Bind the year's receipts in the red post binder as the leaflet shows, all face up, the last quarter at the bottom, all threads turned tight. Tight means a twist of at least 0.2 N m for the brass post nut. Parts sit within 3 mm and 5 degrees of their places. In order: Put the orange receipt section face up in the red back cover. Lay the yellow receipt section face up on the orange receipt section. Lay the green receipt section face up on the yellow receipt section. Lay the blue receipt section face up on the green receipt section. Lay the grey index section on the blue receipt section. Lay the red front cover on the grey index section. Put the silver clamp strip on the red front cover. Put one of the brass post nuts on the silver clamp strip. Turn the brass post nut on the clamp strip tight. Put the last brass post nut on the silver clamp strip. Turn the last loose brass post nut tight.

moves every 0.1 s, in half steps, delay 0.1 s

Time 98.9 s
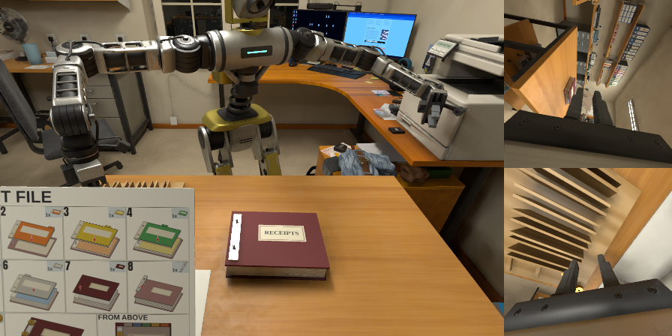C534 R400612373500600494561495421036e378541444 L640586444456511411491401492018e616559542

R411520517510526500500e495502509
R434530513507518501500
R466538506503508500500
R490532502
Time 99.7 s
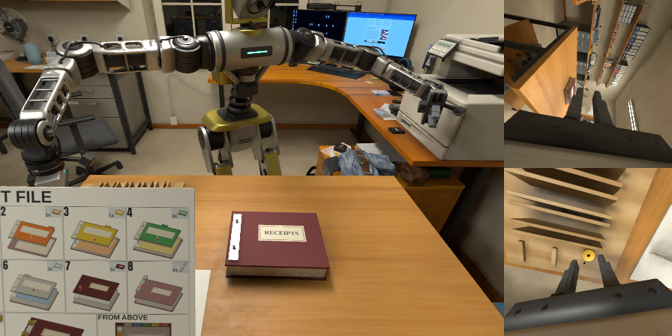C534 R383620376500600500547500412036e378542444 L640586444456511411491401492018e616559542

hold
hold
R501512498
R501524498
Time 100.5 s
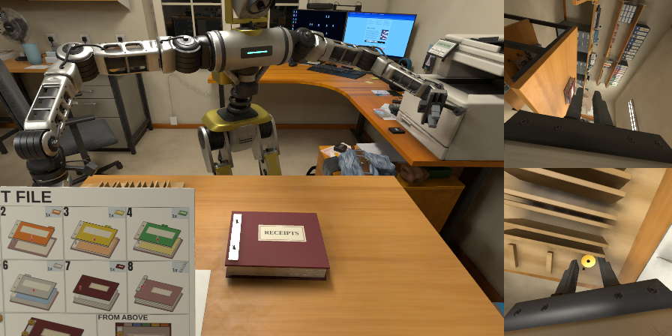C534 R383628376500600501547501412036e380544441 L640586444456511411491401492018e616559542

R498516499
R500506500500500500464
hold
hold
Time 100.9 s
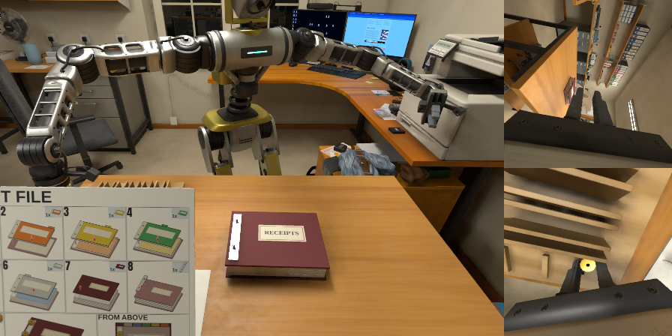C534 R383630376500600500547501412025e380544440 L640586444456511411491401492018e616559542

hold
R500496500
R500480500
R503458500
R513432497500496500500
R526418493500490500500
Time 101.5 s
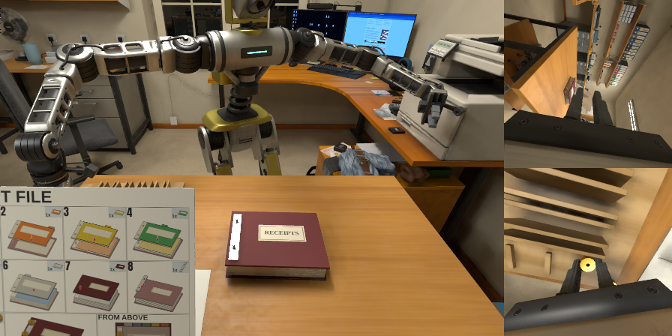C534 R384624376500600501547501412025e379542443 L640586444456511411491401492018e616559542

R561436483500476500500
R591466474500462500500
R609488469500456500500
R612492468500454500500
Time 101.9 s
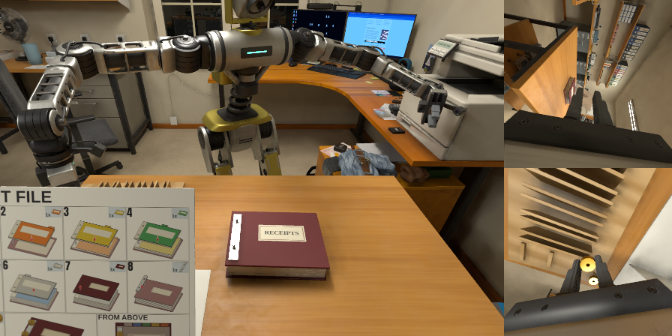C534 R398612372500600500565500424025e381544439 L640586444456511411491401492018e616559542

R614492470500454500500
R614492470501454498500
R612492468501456498500
R612494468498456499500e551514441
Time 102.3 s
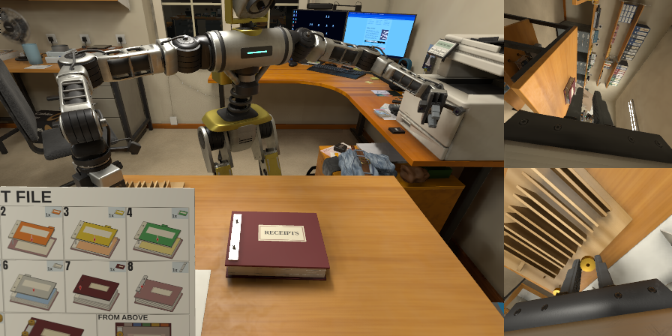C534 R422611366500600501586500450025e390548427 L640586444456511411491401492018e616559542

R612494468498454499500e560506438
R612492468500454500500e567510441
R611492470500456500500e574514442
R612494471500456500500e576506449
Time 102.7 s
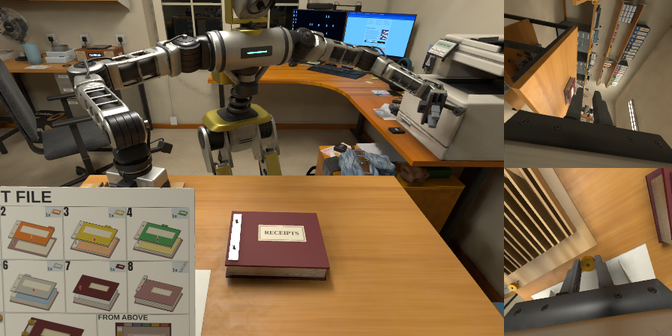C534 R447609359500600501598500481025e404551414 L640586444456511411491401492018e616559541

R611492470498454499500
R612490468498454499500
R611492470498456499500
R610496471500456500500
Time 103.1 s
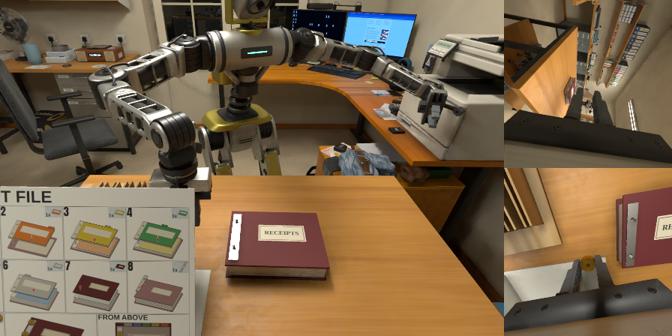C534 R471608353500600500599500515025e424551404 L640586444456511411491401492018e616559542

R593508476500462500500
R569524482497472500500
R536536488497486500500
R512540495498494499500
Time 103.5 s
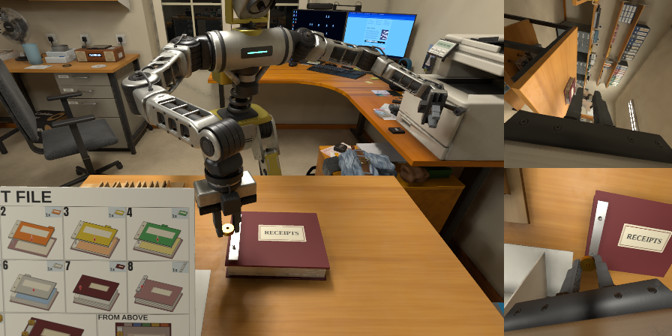C534 R489611349500600500592500539025e440553401 L640586444456511411491401492018e616559542

R501528498
R500510500
hold
hold
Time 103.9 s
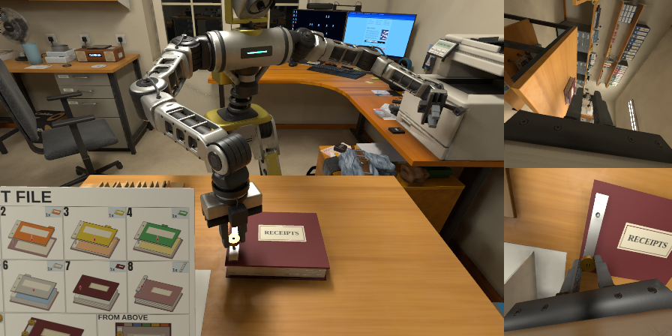C534 R489615348500600500592500540025e440555402 L640586444456511411491401492018e616559542

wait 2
R500500500
R500502500
R500506500
R500510500
R500510500
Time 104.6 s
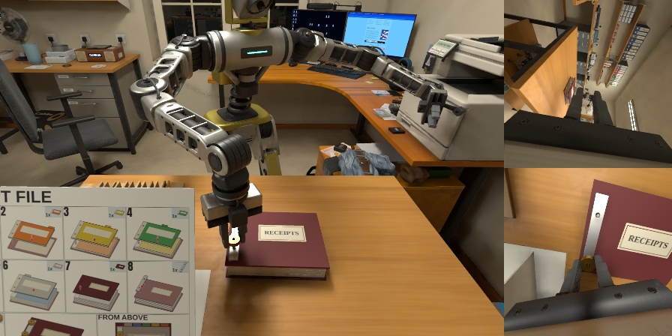C534 R489616348500600500592500540025e440555402 L640586444456511411491401492018e616559542

R500510500
R500500500
hold
hold
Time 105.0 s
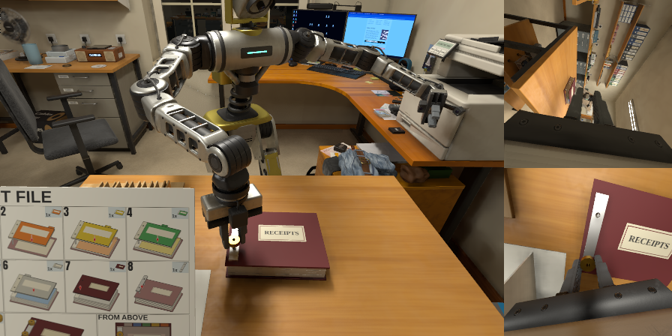C534 R489616348500600500592500540025e440555402 L640586444456511411491401492018e616559542

hold
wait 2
R498494499502500501500
R497488497
hold
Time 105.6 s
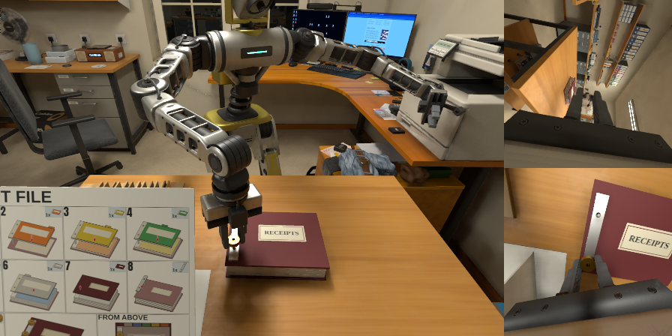C534 R489615348500600500592500540025e441555402 L640586444456511411491401492018e616559542

hold
R500498500
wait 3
R500502500
hold
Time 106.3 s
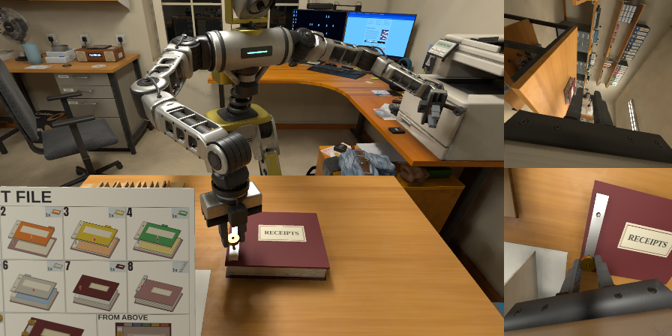C534 R489615348500600500592500540025e441554402 L640586444456511411491401492018e616559542

R502506501
R502508501
R500510500
R500508500
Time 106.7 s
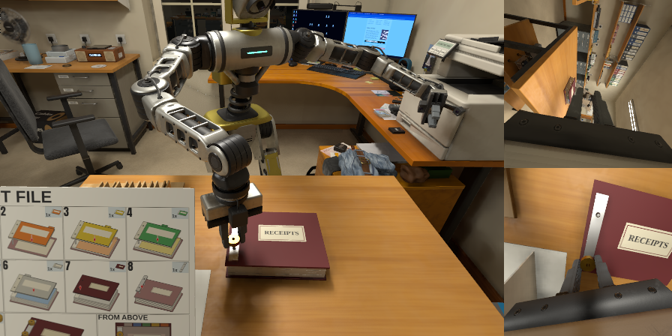C534 R489616348500600500592500540025e441555402 L640586444456511411491401492018e616559542

R500510500
R500510500
R500508500
hold
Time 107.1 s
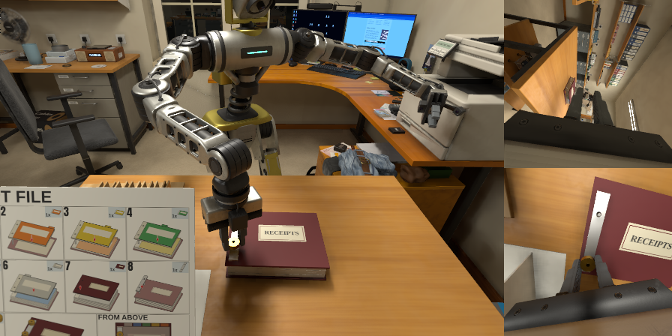C534 R489618348500600500592500540025e442556402 L640586444456511411491401492018e616559542

hold
hold
R500500500500516500500
R500500500500536500500
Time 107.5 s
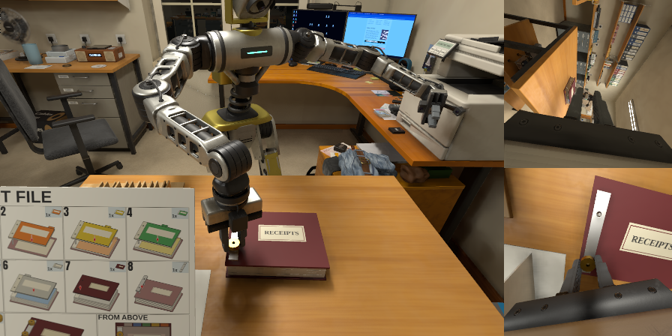C534 R489618348500600500593500536025e442556402 L640586444456511411491401492018e616559542

R500500500500568500500
R502500501500594500500
R502500501500606500500
R500498500500608500500
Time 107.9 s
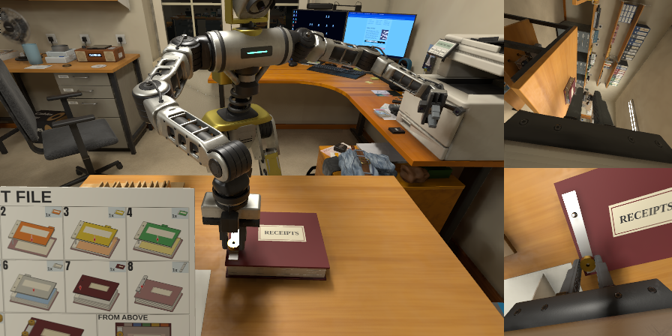C534 R489619348500600500597500475025e442556402 L640586444456511411491401492018e616559542

R500498500500610500500
R500500500500610500500
R500500500500610500500
R500500500500610500500
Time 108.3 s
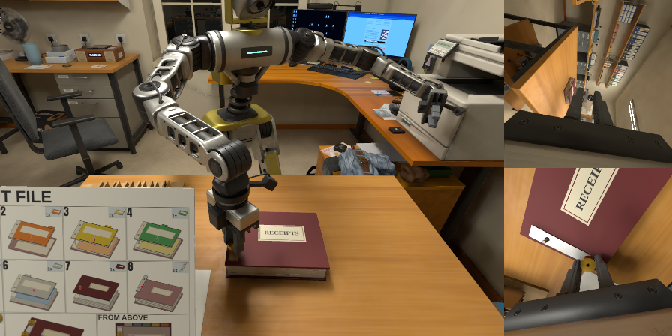C534 R489618348500600500549500413025e442557402 L640586444456511411491401492018e616559542

R500500500500610500500
R500500500500610500500
R500500500500610500500
R500500500500610500500
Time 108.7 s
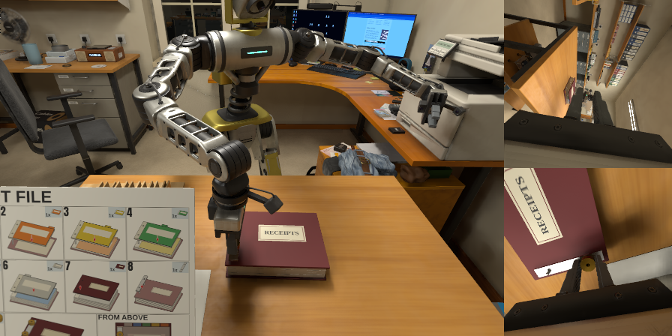C534 R489618348500600500470500405025e441558402 L640586444456511411491401492018e616559542

R500500500500610500500
R500498500500610500500
R500498500500610500500
R500500500500606500500
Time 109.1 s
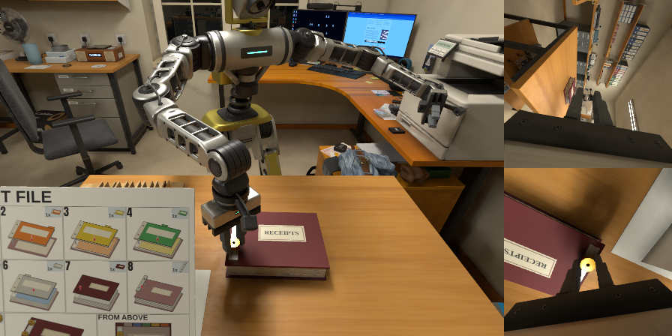C534 R489618348501600500410500456025e441558402 L640586444456511411491401492018e616559542

R499502502500582500500
R500500500500550500510
R500500500500510500500
R500502500500474500500
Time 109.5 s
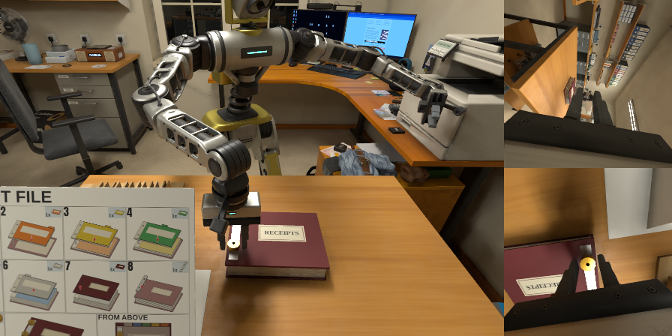C534 R489618348500600500400500493035e441559402 L640586444456511411491401492018e616559542

R500502500500438500500
R500500500500414500500
R500500500500402500500
R500500500500398500500
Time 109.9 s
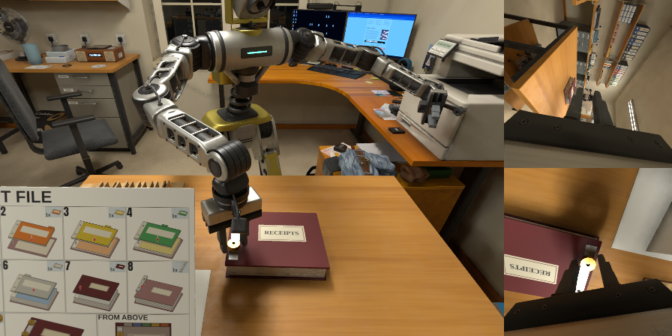C534 R489619348501600500420500441035e441558402 L640586444456511411491401492018e616559542

R500500500500398500500
R500500500500400500500
R500500500500400500500
R500500500500398500500
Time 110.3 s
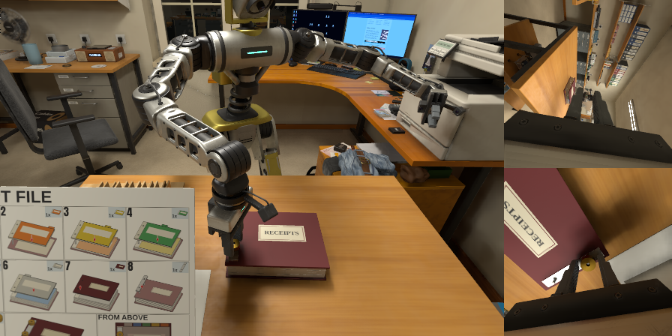C534 R489619348500600500481500402035e441558402 L640586444456511411491401492018e616559542

R500500500500398500500
R500500500500398500500
R500500500500400500500
R500500500500400500500
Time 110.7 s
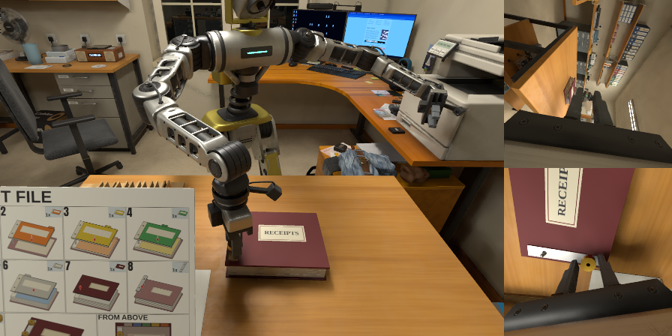C534 R489619348500600500553500415035e441557402 L640586444456511411491401492018e616559542

R500500500500398500500
R500500500500398500500
R500500500500400500500
R500500500500400500500
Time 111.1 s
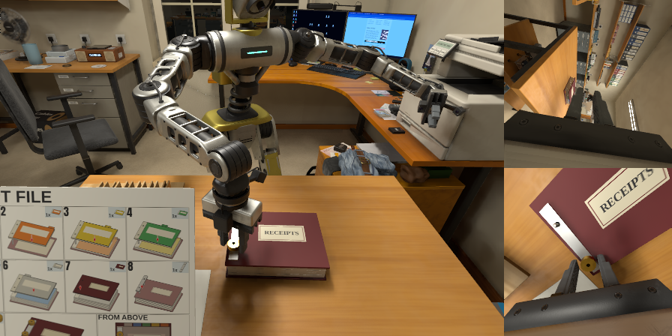C534 R489619348500600500596500473035e442556402 L640586444456511411491401492018e616559542

R500500500500398500500
R500500500500402500500
R500500500500426500500
R500500500500452500500
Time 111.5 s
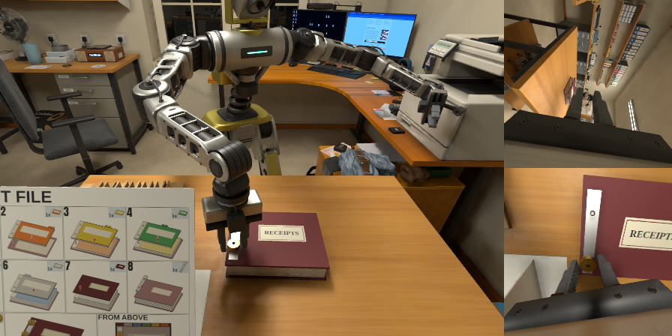C534 R489619348500600500592500539035e441556402 L640586444456511411491401492018e616559542

R500500500500476500500
R500498500500492500500
hold
R500500500
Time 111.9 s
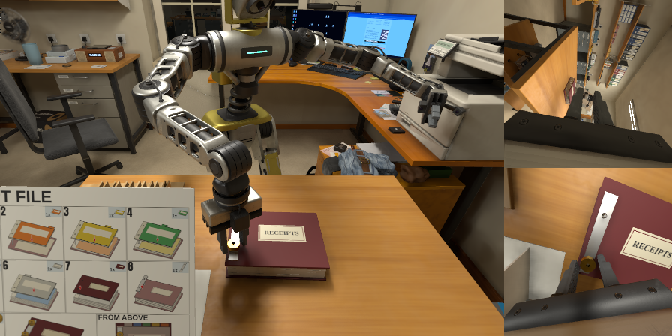C534 R489619348500600500587500549035e441556402 L640586444456511411491401492018e616559542

R500502500500502500464
R500500500500516500500
R500500500500534500500
R500500500500562500500
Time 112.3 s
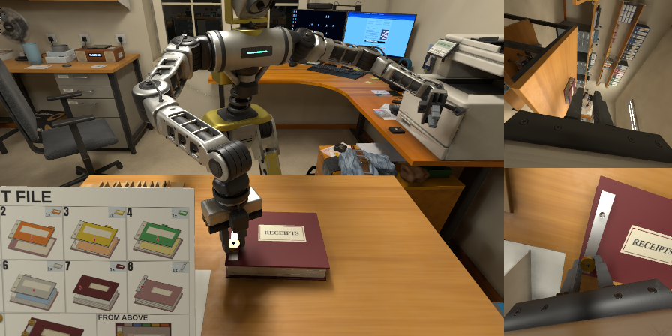C534 R489619348500600500593500538025e441556402 L640586444456511411491401492018e616559542

R500500500500586500500
R500500500500598500500
R500500500500602500500
R500500500500602500500
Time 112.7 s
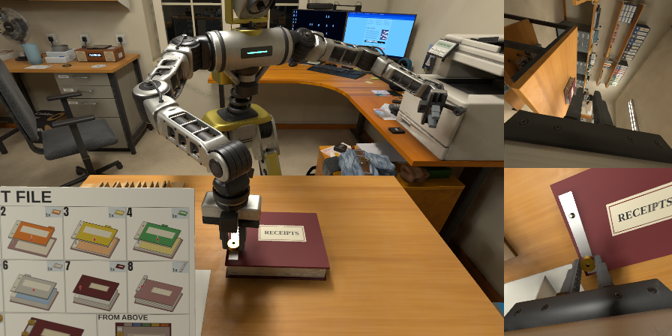C534 R489619348500600500596500471025e442556402 L640586444456511411491401492018e616559542

R500500500500600500500
R500500500500600500500
R500500500500602500500
R500500500500602500500
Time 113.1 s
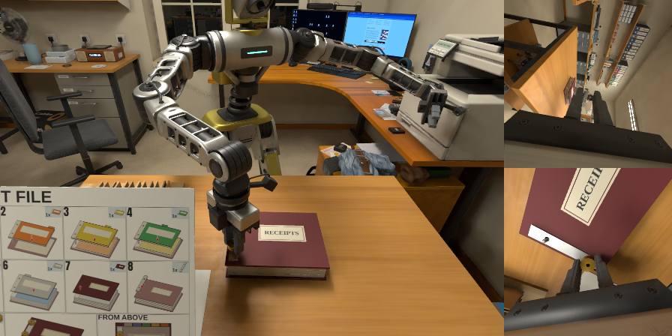C534 R489619348500600500551500414025e442557402 L640586444456511411491401492018e616559542

R500500500500602500500
R499500502500600500500
R499500502500600500500
R499500502500602500500
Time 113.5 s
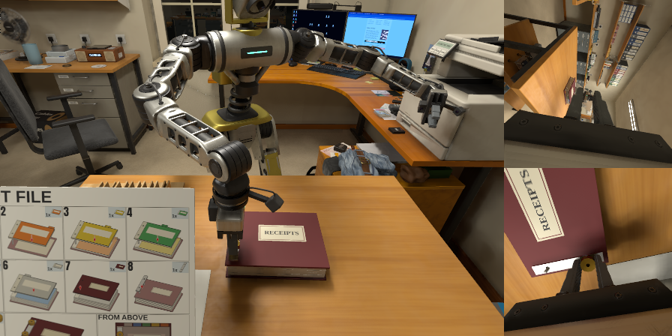C534 R489619348500600500479500402024e441558402 L640586444456511411491401492018e616559542

R500500500500602500500
R500500500500600500500
R500500500500600500500
R500498500500600500500
